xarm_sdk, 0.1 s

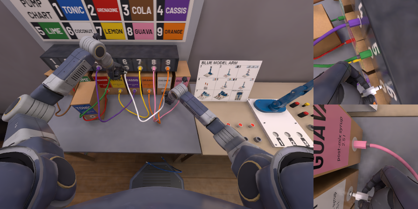R 610 -54 854, 63 63 -45, -4 -56 -83, 5, tips 14 33 124, 16 60 125, 7 45 63, -10 42 56, -22 41 51. L 632 192 1036, 46 -65 -60, -6 -70 71, 5, tips 17 -33 124, 16 -60 125, 7 -46 62, -10 -43 55, -22 -42 50. Base. Head 0 55. Camera 107 1 1449, 57 0 -82, 0 -100 0
right.set_servo_cartesian([610.2, -54.1, 854.0, -118.7, -19.0, -34.7])
right.set_gripper_position(40)
right.move_thumb(14.5, 32.8, 124.0)
right.move_index(15.6, 59.7, 125.2)
right.move_middle(6.7, 44.9, 62.6)
right.move_ring(-10.5, 42.1, 56.1)
right.move_little(-21.8, 41.4, 51.1)
left.set_servo_cartesian([631.6, 191.7, 1035.9, 130.5, -21.3, 18.0])
left.set_gripper_position(45)
left.move_thumb(17.1, -32.8, 124.4)
left.move_index(15.6, -60.0, 125.0)
left.move_middle(6.6, -45.7, 61.7)
left.move_ring(-10.2, -43.1, 55.4)
left.move_little(-22.2, -41.9, 50.2)
base.move(0.0, 0.0, 0.0)
head.move(0.0, 55.0)

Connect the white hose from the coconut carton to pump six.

right.set_servo_cartesian([615.3, -54.7, 854.4, -118.6, -19.1, -34.9])
right.set_gripper_position(0)
right.move_thumb(16.9, 50.8, 118.0)
right.move_index(18.8, 42.6, 119.0)
right.move_middle(6.6, 45.1, 63.2)
right.move_ring(-10.2, 42.0, 56.1)
right.move_little(-21.4, 41.4, 51.2)
left.set_servo_cartesian([636.8, 191.2, 1036.1, 130.5, -21.2, 18.1])
left.set_gripper_position(0)
left.move_thumb(18.3, -47.6, 120.0)
left.move_index(17.8, -45.9, 120.1)
left.move_middle(6.6, -45.8, 61.7)
left.move_ring(-10.7, -43.5, 55.4)
left.move_little(-21.8, -41.9, 50.0)
base.move(0.1, -0.1, 0.0)
head.move(0.1, 54.9)
